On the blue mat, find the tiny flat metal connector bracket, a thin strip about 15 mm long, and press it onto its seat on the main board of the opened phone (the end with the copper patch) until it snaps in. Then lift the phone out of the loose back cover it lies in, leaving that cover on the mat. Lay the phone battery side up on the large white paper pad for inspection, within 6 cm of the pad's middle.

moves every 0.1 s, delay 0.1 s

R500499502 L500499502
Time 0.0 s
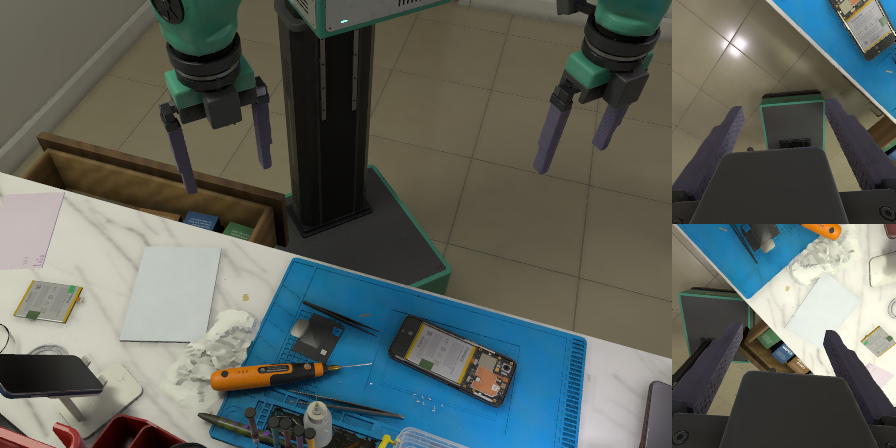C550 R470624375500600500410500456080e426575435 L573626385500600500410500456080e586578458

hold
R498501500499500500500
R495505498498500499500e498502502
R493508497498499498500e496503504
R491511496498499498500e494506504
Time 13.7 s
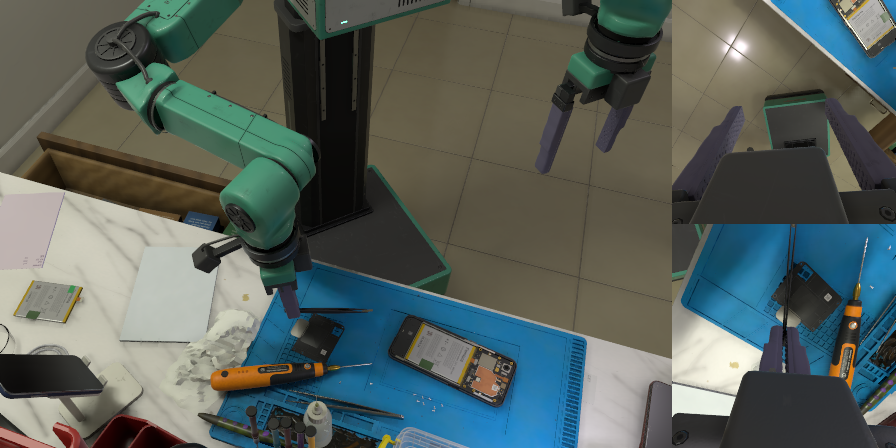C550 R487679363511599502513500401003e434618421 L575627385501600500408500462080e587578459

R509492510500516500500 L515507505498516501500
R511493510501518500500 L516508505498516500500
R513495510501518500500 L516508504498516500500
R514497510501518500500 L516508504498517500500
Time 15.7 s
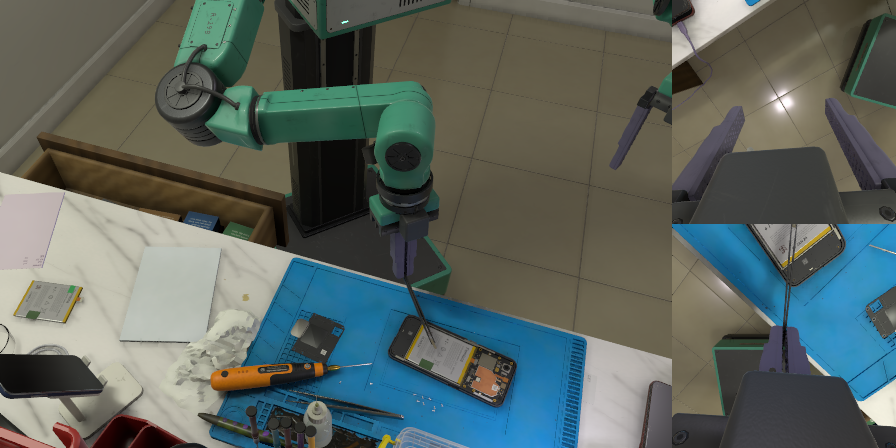C550 R529676377506599491404503472003e458629413 L606645392490599490428500569080e610590473

R526499497499518499500 L500499501
R526499496499518499500
R526499496500518499500
R526499496500518499500
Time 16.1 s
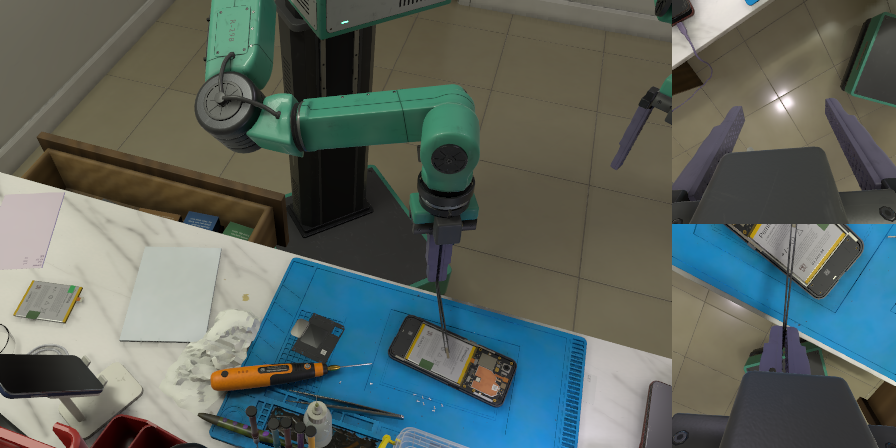C550 R541676375504599490400504500003e472630411 L606645392490599490428500569080e610590473

R525501494499518500500
R525501492499518499500
R525502490499518499500
R524503490499517499500
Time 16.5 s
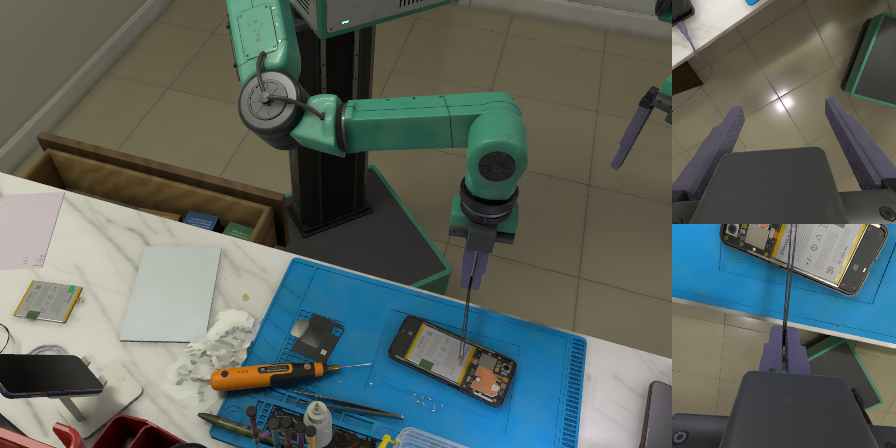C550 R552677371501599489404504528003e486629412 L606645392490599490428500569080e610590473

R522503490499515499500
R518504492499513499500
R511504495499508499500
R504503498499504499500
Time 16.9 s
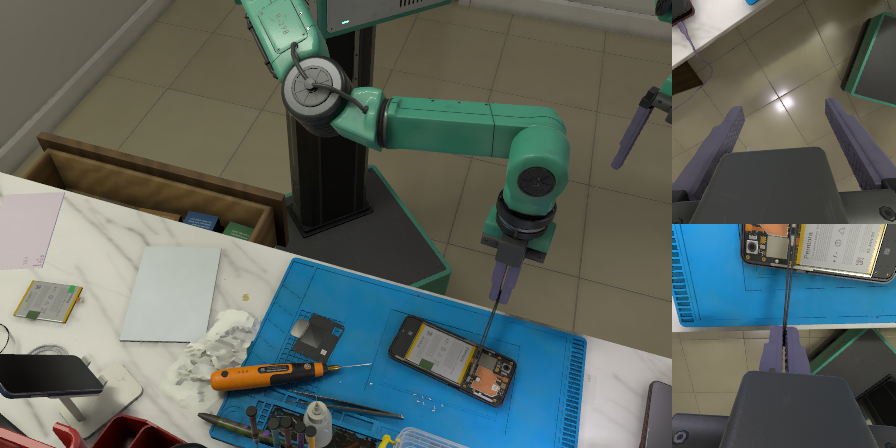C550 R560679367500599489411505546003e498625415 L606645392490599490428500569080e610590473

L498499501
hold
hold
hold
hold
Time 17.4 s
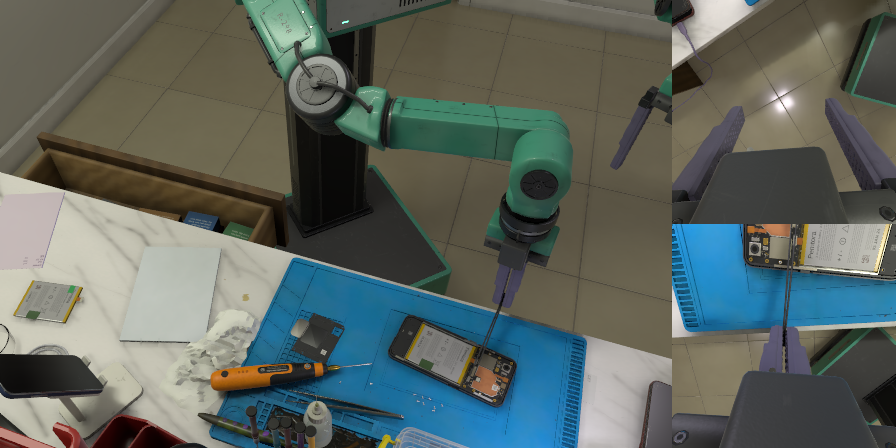C550 R561679367500599488412506547003e498625415 L606645392490599490428500569080e610590473

R499499501
L498498502
hold
R499499501
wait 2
R498500500
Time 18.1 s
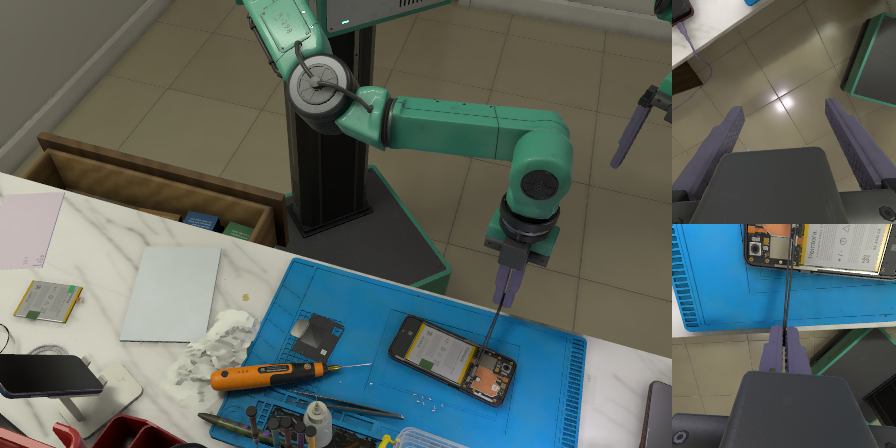C550 R561679367500599488412506547003e498625415 L606644392490599490428500569080e610590473

R497500500
R496501500
R496501500
R498501501
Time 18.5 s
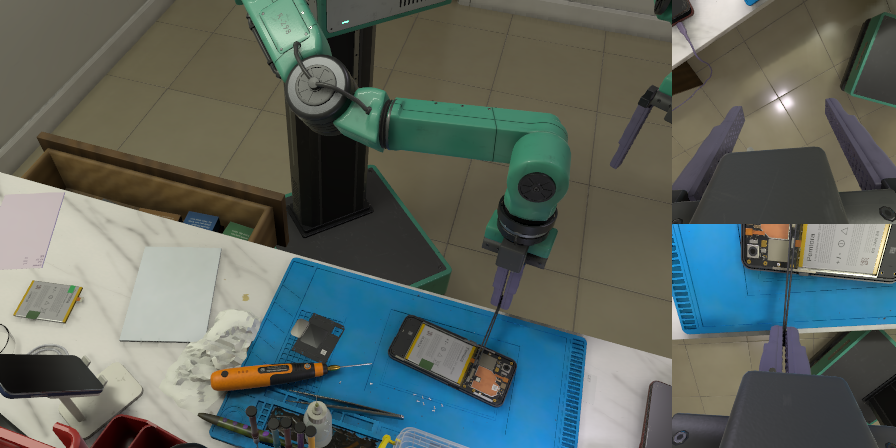C550 R560680367500599488412506547003e497626415 L606644392490599490428500569080e610590473

hold
R499500501
hold
hold
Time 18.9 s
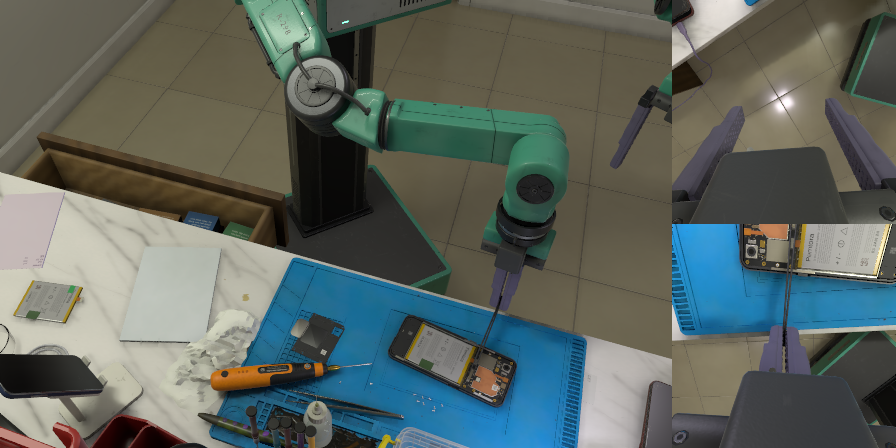C550 R560681367500599488412506547003e497626415 L606644392490599490428500569080e610590473

hold
hold
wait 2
R498499501
hold
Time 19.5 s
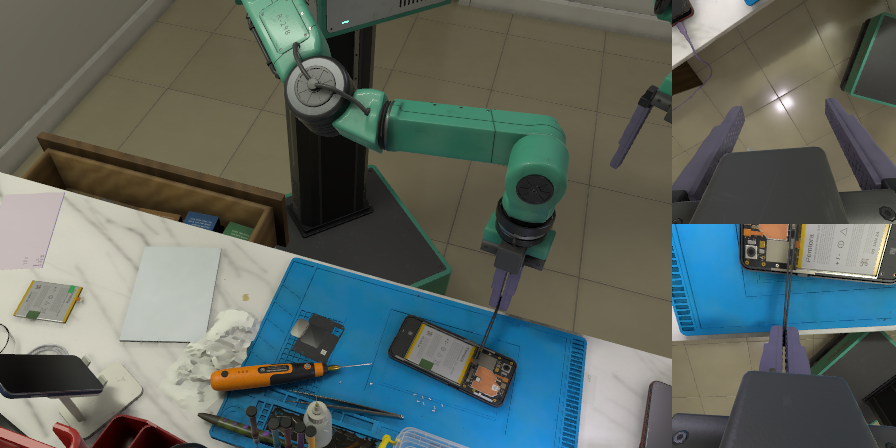C550 R560681367500599488412506547003e497626415 L606644392490599490428500569080e610590473

hold
hold
hold
R500499502
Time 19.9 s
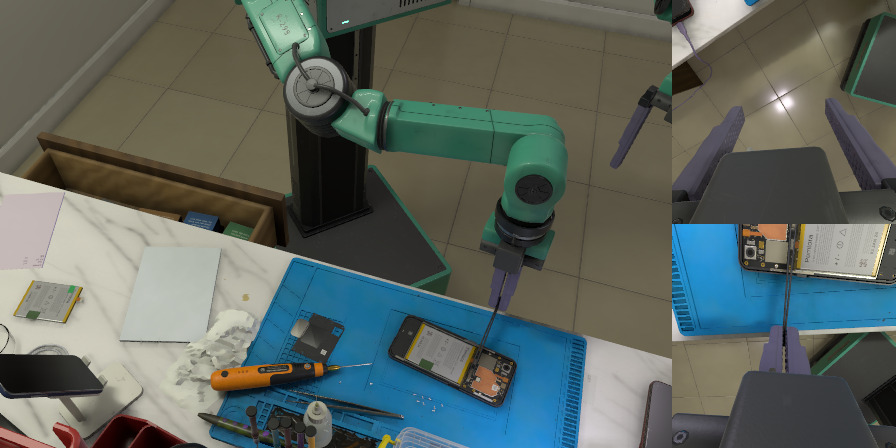C550 R559681367500599488412506547003e497626415 L606644392490599490428500569080e610590473

hold
hold
hold
R499499501500500500509
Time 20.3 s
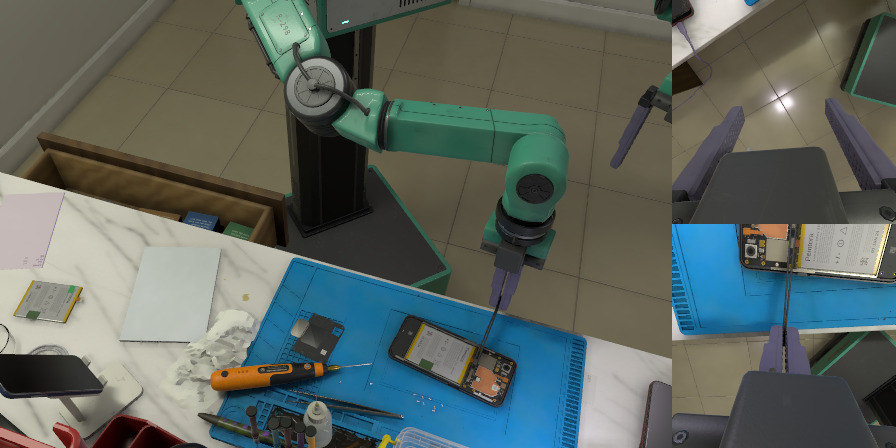C550 R560681367500599488412506547003e497626415 L606644392490599490428500569080e610590473

hold
hold
R499499501500500500509
R499499501500500500509
hold
R498499501500500500509
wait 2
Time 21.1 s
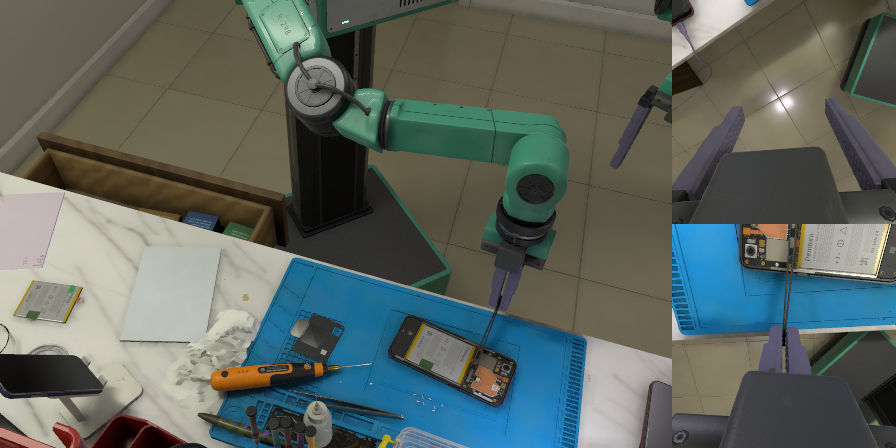C550 R560681367500599488412505547004e497626415 L606644392490599490428500569080e610590473

hold
R499498501
R499497501
R499494501
R499492501
R499494501
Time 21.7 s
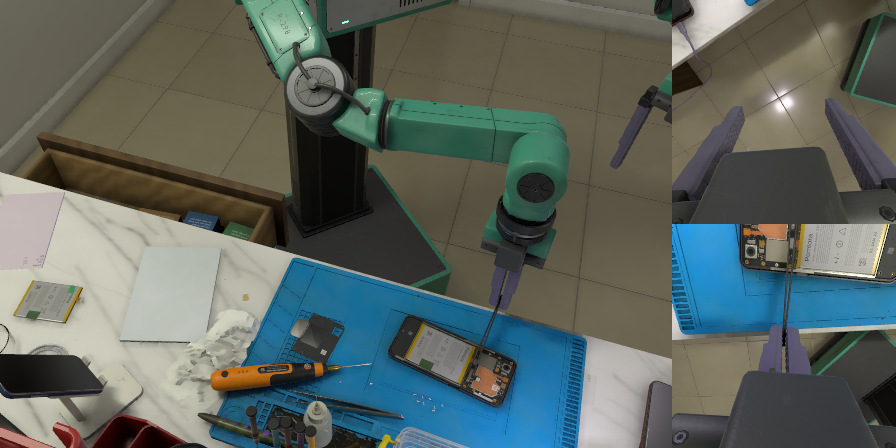C550 R560679367500599488412505547004e497625414 L606644392490599490428500569080e610590473

hold
hold
R497497501500499500500
R494495501499496500500
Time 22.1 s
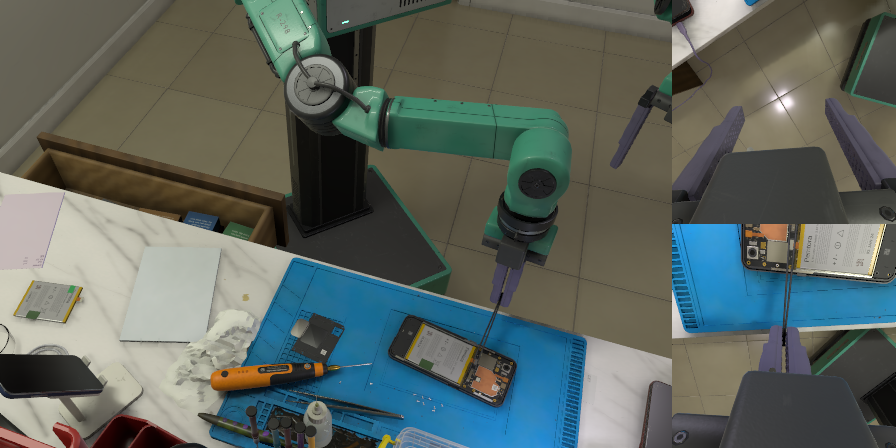C550 R559678367500599488411505546004e497625414 L606644392490599490428500569080e610590473

R487494502499492501500e484501495
R480494502498489501500
R476496502498486501500
R474497502498484502500
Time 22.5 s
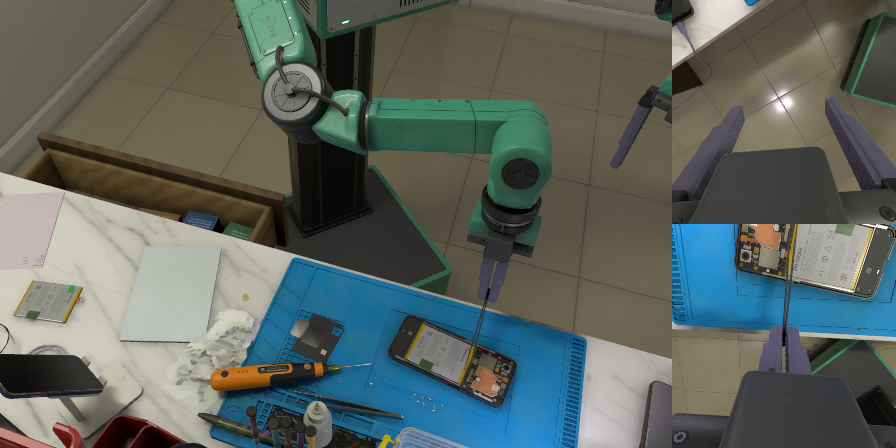C550 R552676367501599485405506531004e487628412 L606644392490599490428500569080e610590473

R474498502498483502500
R474498502498483501500
R474498502497483501500
R474499502497483501500
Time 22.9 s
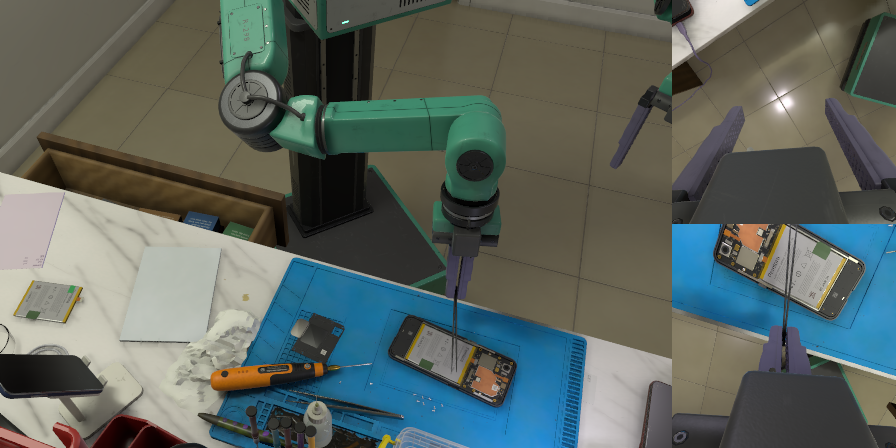C550 R541675368504598481400505505004e472630411 L606644392490599490428499569080e610590473

R474499502498484501500
R475499502498484501500
R475499503497483500500
R475499503497483500500e467493506
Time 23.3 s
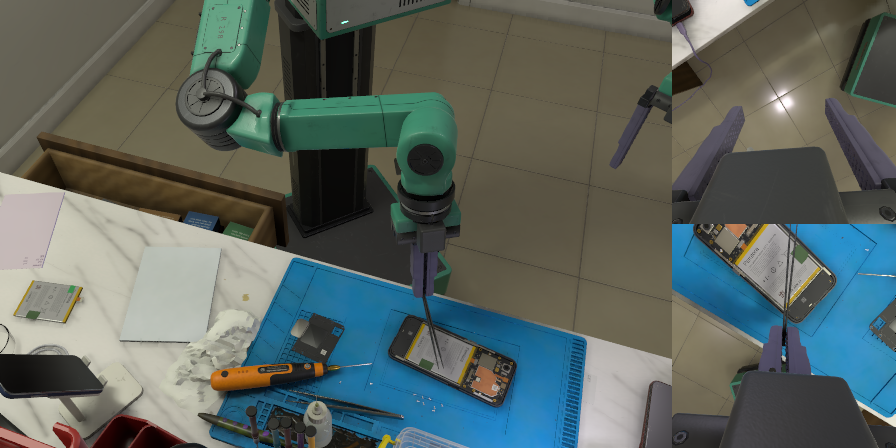C550 R529675368508597479402504479004e458629413 L606644392490599490428499569080e610590473

R475499502497484500500
R475500502497484500509
R475499503497483499500
R475500503498483499500
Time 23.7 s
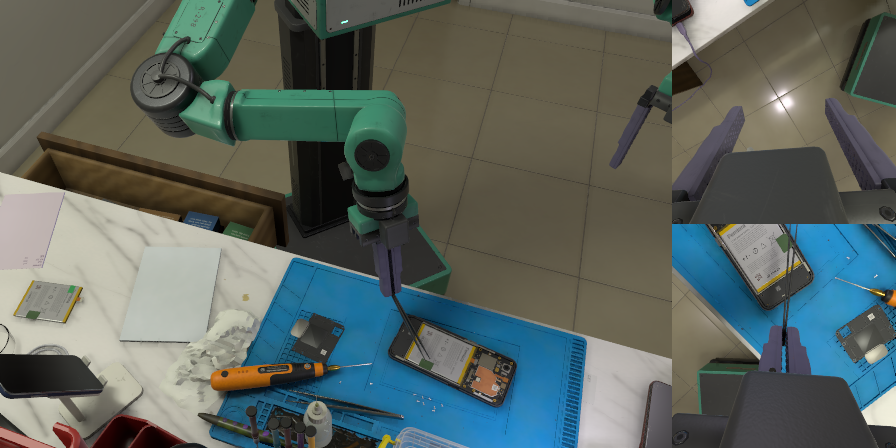C550 R518675369515596477411503454004e443625417 L606644392490599490428500569080e610590473

R475502503498483500500
R476504503497484499500
R476507503497484499500
R475510503497483499500
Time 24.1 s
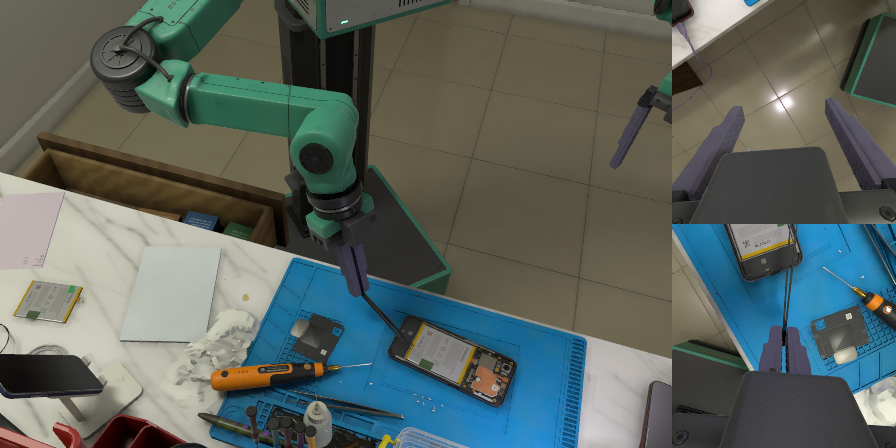C550 R508677370522595478426501433004e431619423 L606644392490599490428500569080e610590473

R475511503498483498500
R476511504498484498500
R477511503498484498500
R479512503498485499500
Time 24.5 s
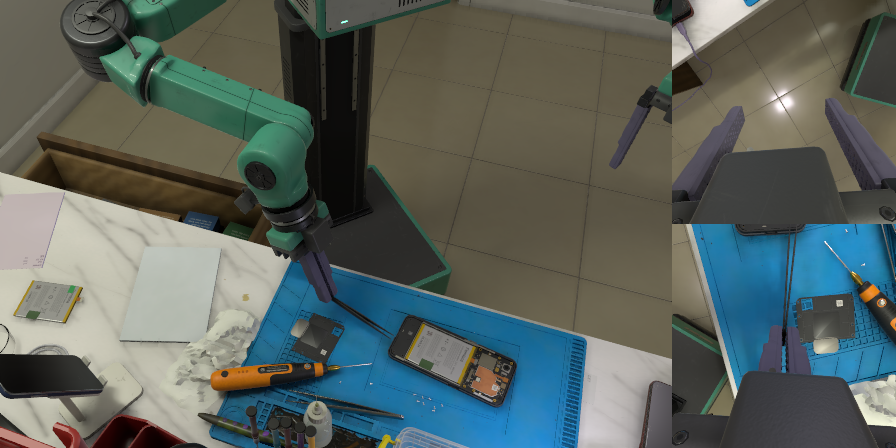C550 R497683371530593481445501416004e423611430 L606644392490599490428500569080e610590473

R485511503498490499500
R491511503499494499500
R495509502499497500500
R498505501
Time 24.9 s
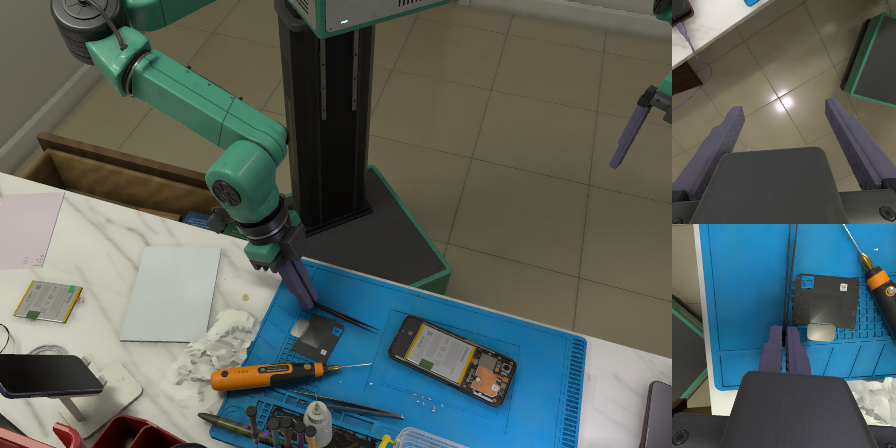C550 R492688371533593483455500411004e421608432 L606644392490599490428500569080e610590473

R500501501
R501500501500500500510
R501499501500500500509
hold
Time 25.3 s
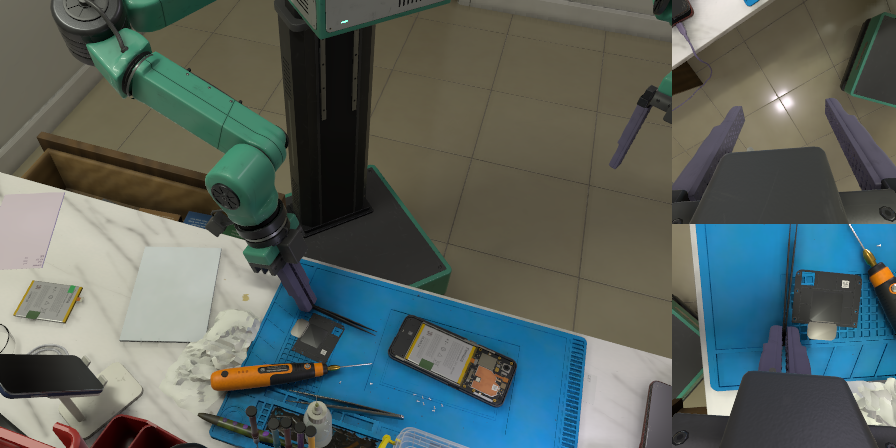C550 R492688371533593483455499411014e421609432 L606644392490599490428500569080e610590473

R500499501
hold
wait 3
R501499501
hold
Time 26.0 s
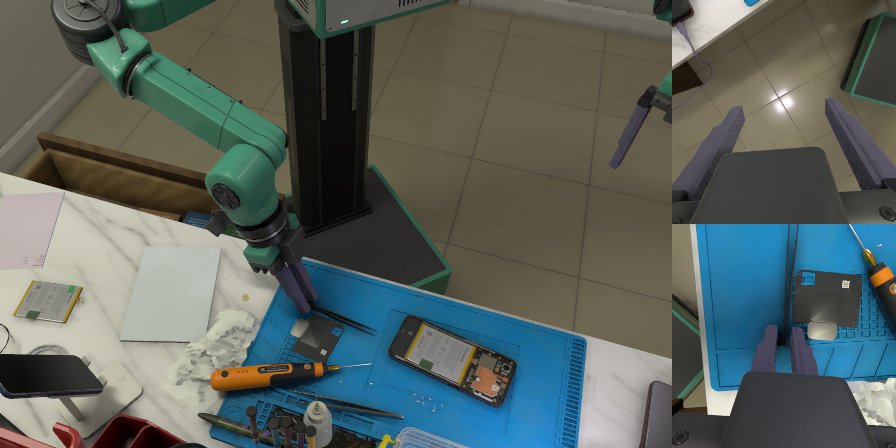C550 R492688371533593483455499411013e421609432 L606644392490599490428500569080e610590473

hold
hold
R501494500
R504489499500501500500
R512485495500504499500
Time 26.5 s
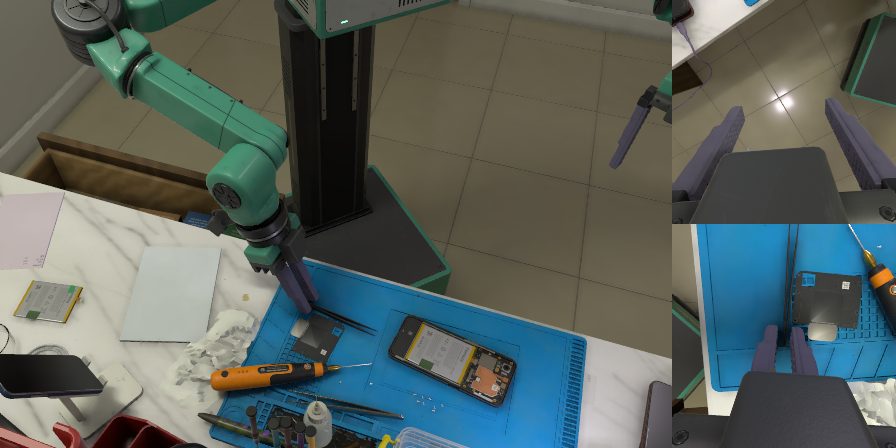C550 R493687371533593482455499411013e422609431 L606644392490599490428500569080e610590473

R521483491499508498500
R531484485498513498500
R539488480498517497488
R543492478498518497500
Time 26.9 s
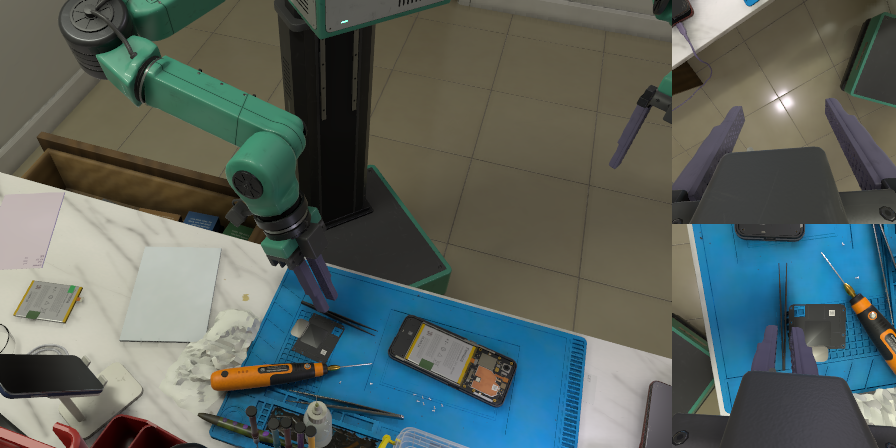C550 R504680366533591476442500419013e428617426 L606644392490599490428500569080e610590473

R543495478497518497500e537528478
R543497478496518497500e541524480
R543498478496518498500
R543500479496518498500
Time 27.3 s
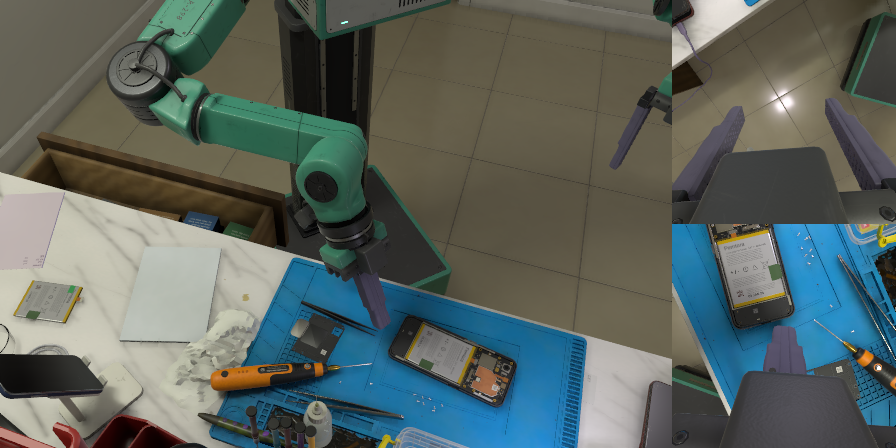C550 R523679355528589464422500438000e446628417 L606644392490599490428500569080e610590473

R542502479496518498500
R541504479496518498500
R538506481496516498500
R529509486496513499500
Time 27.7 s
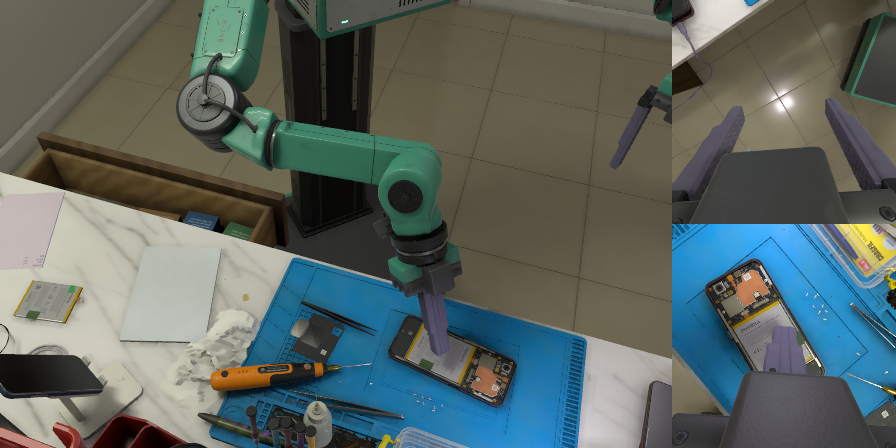C550 R541680346519587454408500461000e470633413 L606644392490599490428500569080e610590473

R519510490497509499500
R509508495498504499500
R502506499
R499504500
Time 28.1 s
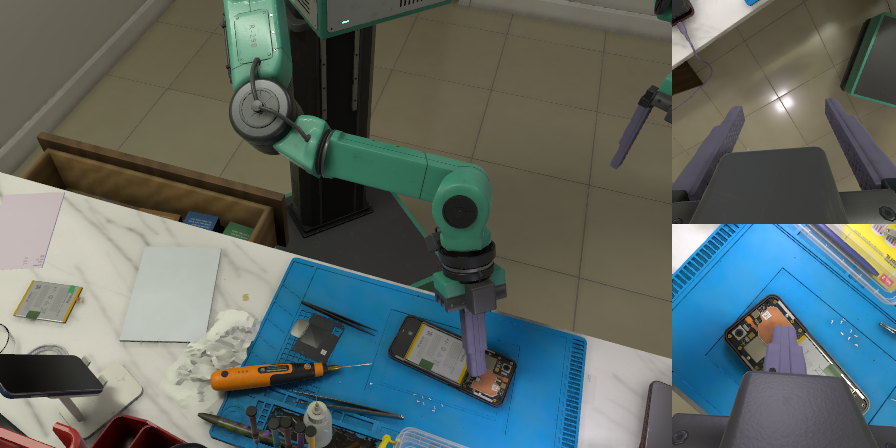C550 R549684342515585449404500472000e478634414 L606644392490599490428500569080e610590473

hold
R499500501500500500500
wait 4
R499499501
hold
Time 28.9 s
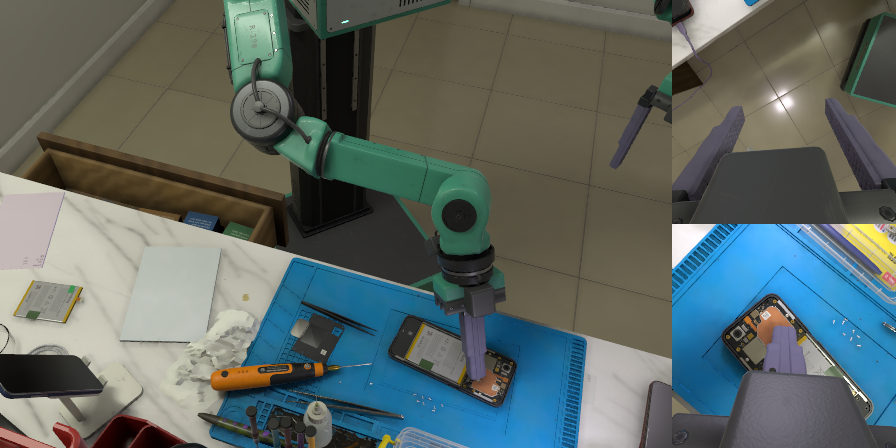C550 R549685342515585449404500472000e478634414 L606644392490599490428500569080e610590473

hold
R499501501
R499502501
R500502501
R500502501
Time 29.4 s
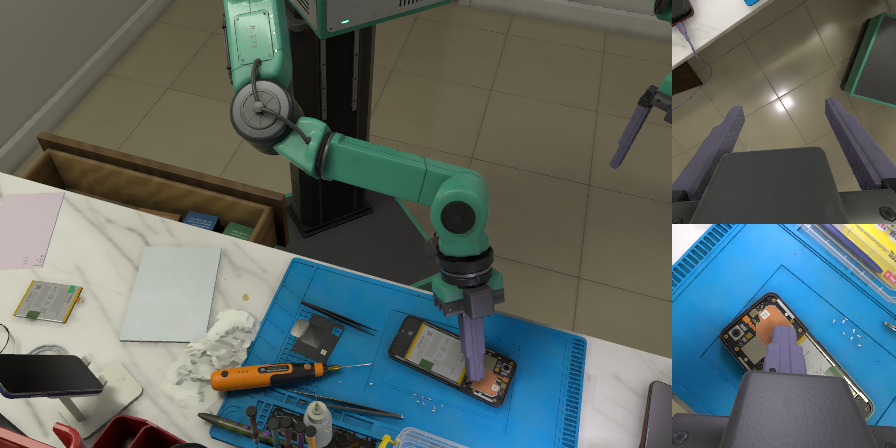C550 R549686342515585449404500472000e478635414 L606644392490599490428500569080e610590473

R499502501
hold
hold
hold
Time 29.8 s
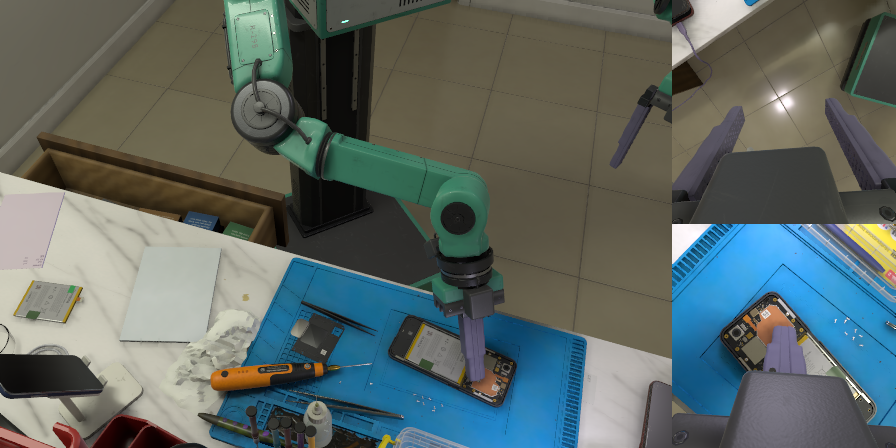C550 R549686342515585449404500472000e479635414 L606644392490599490428500569080e610590473

hold
R499502501
R499503501
hold
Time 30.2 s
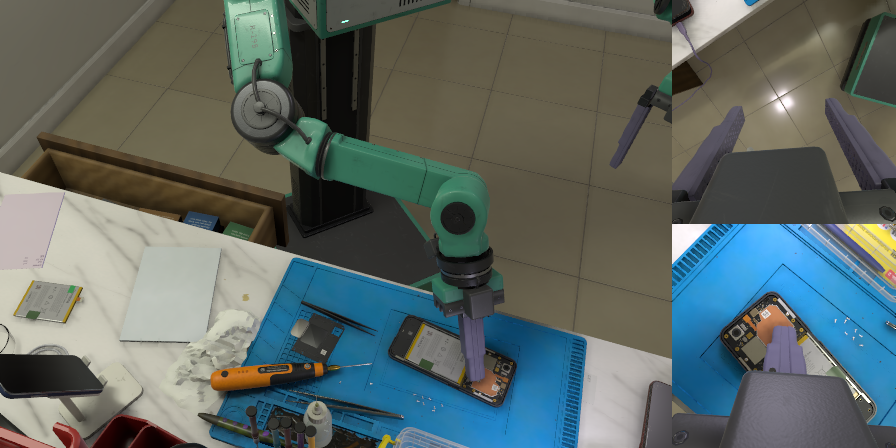C550 R549686342515585449404500472000e479635414 L606644392490599490428500569080e610590473

R499504501
hold
hold
R499500501
R498497501501499500500
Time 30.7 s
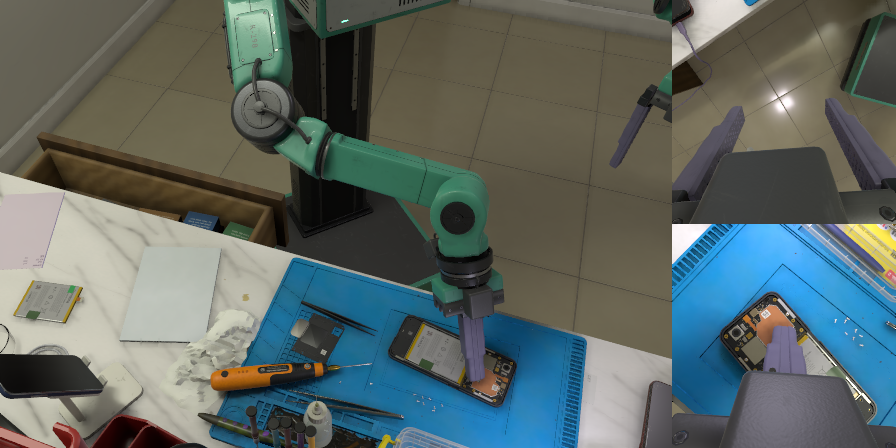C550 R549686342515585449404500472000e479635414 L606644392490599490428500569080e610590473

R498493502500495500500
R497490504500491500540
R496492505500487501540e485494496
R496496505501484501540
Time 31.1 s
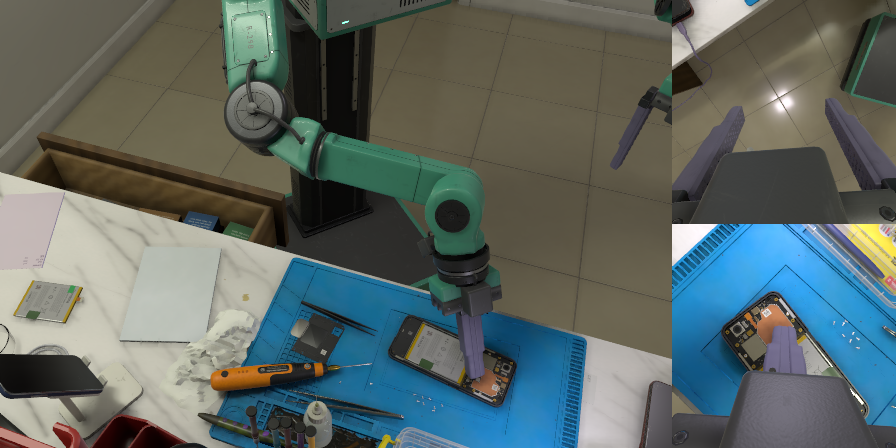C550 R548684343520585451407500462000e473634413 L606644392490599490428500569080e610590473

R496498505501482500540
R495499506501482500540
R495499507501482500533
R495499507501482500500
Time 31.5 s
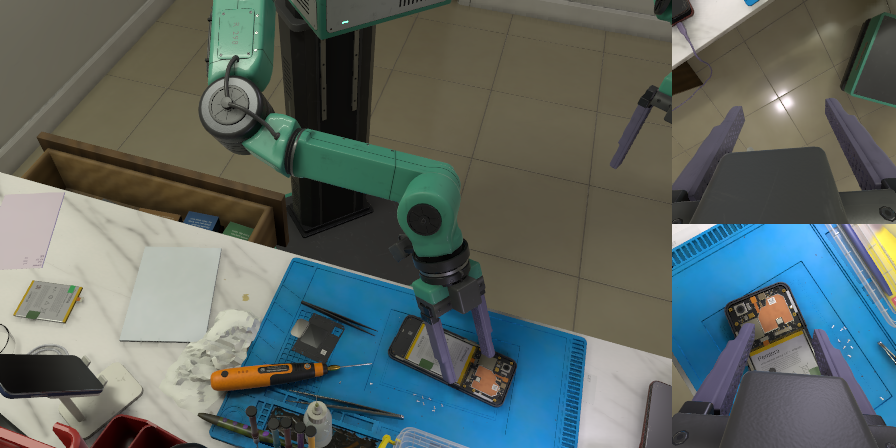C550 R546683345531586459421500439076e466632413 L606644392490599490428500569080e610590473

R495498507501482501500
R495498506500482501500
R496500506500483500500
R497502506501485500500
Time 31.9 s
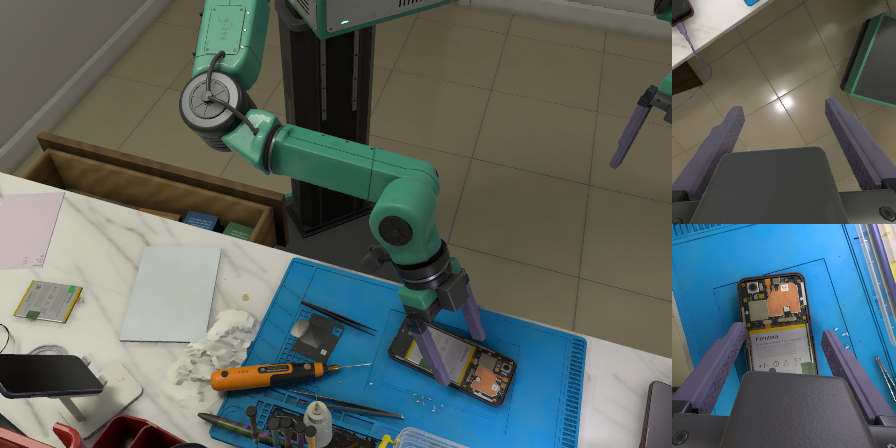C550 R544683347541586469440499420076e461630412 L606644392490599490428500569080e610590473

R498503504501489500500
R499503502500493500500
hold
R499500502
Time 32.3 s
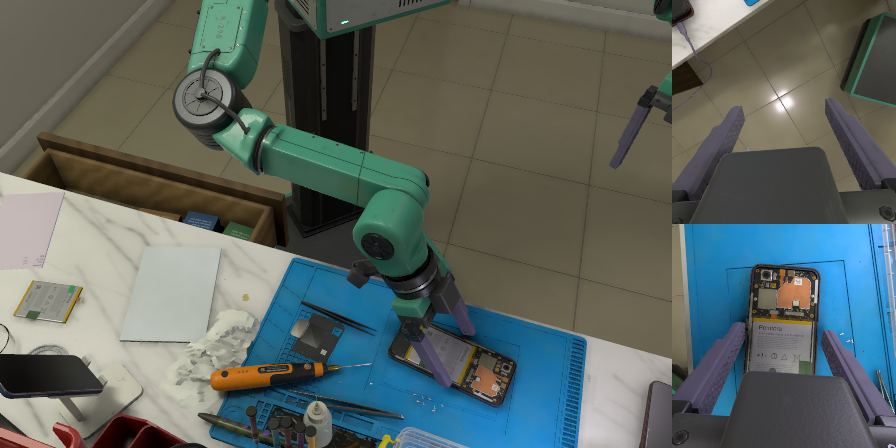C550 R544685348545586476453500412076e461629412 L606644392490599490428500569080e610590473

hold
hold
R500502501
R500504501
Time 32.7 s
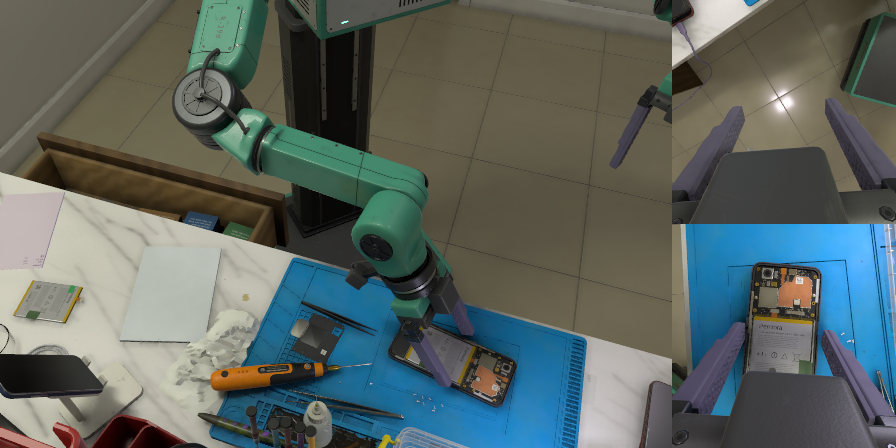C550 R543685348545586476453500412076e461630412 L606644392490599490428500569080e610590473

R500505502
R500504502
hold
hold
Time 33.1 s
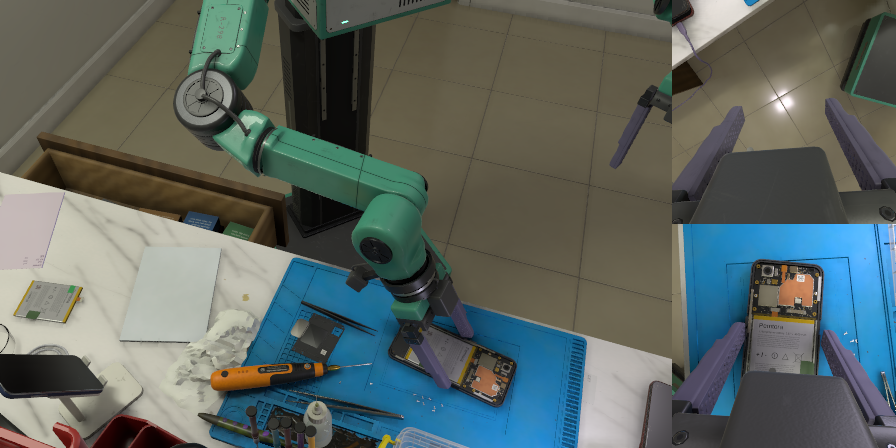C550 R543687348545586476453500412076e461630413 L606644392490599490428500569080e610590473

R499503501501500501500
R499503501501500501485
hold
hold
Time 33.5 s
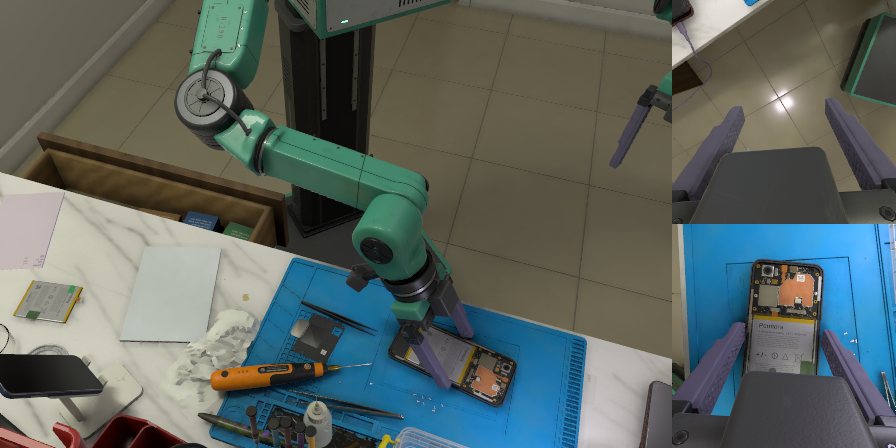C550 R543687348544586476453500412072e461630412 L606644392490599490428500569080e610590473

hold
R500503502
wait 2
R500500502
R500495502
R499486501
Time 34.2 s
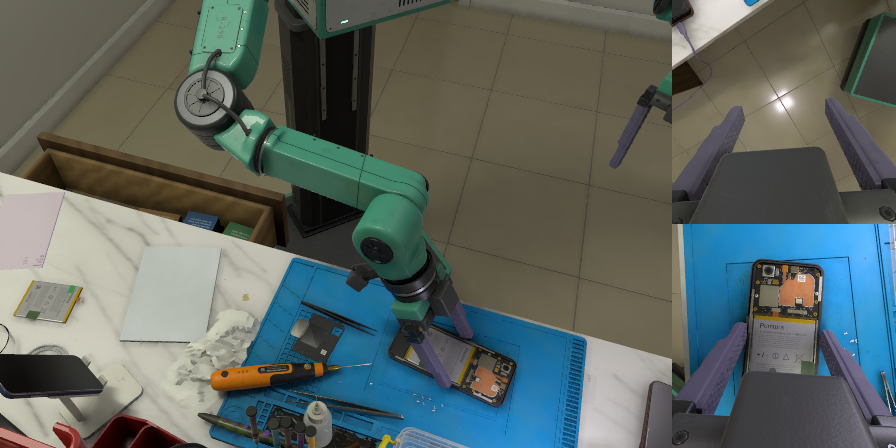C550 R543687349544587477453500412072e461630412 L606644392490599490428500569080e610590473

R500477500
R500475502
R499477501
R499486501
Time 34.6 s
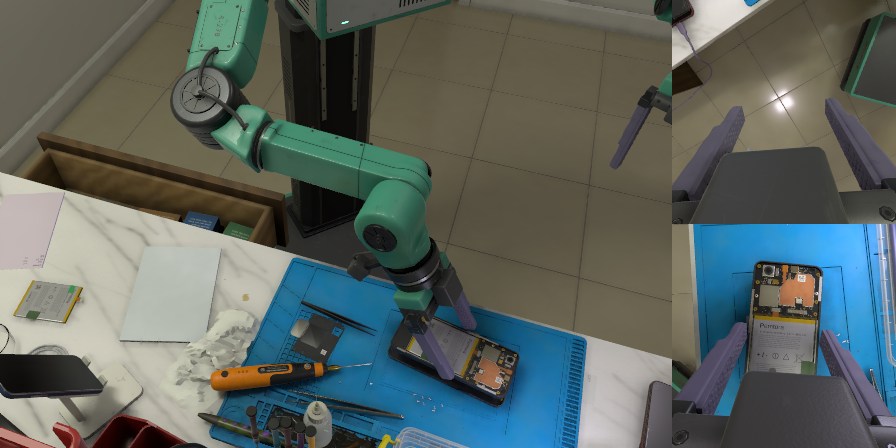C550 R543678349544587477453500412072e460627411 L606644392490599490428500569080e610590473

hold
hold
hold
hold
